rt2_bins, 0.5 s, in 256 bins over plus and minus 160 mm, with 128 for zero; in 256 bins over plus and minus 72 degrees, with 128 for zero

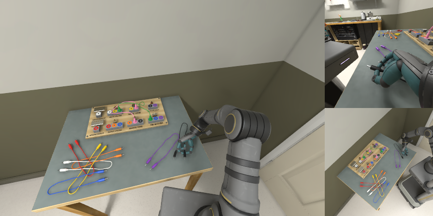R 328 106 26, -74 -6 -67, -9 100 0, 2, tips 14 28 90, 15 48 92, 5 38 55. Base. Camera 20 171 655, 69 10 -71, 15 -99 0

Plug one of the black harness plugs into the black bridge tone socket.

0 128 129 129 128 128 128 254 128 128 128 128 128 128 128 128 127 128 128 128
